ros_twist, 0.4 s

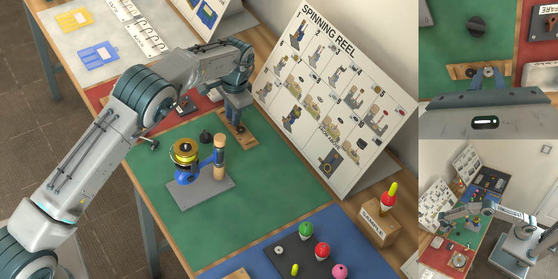R 643 320 22, -1 0 -100, -12 99 0, 24. Base. Camera 192 -583 1168, 25 58 -78, 92 -39 0

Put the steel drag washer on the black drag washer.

twist: {linear: {x: -0.002, y: -0.001, z: 0.043}, angular: {x: 0.00, y: 0.00, z: 0.00}}
gripper: {position: 0.000}
cmd_vel: {linear: {x: 0.000, y: 0.000}, angular: {z: 0.000}}
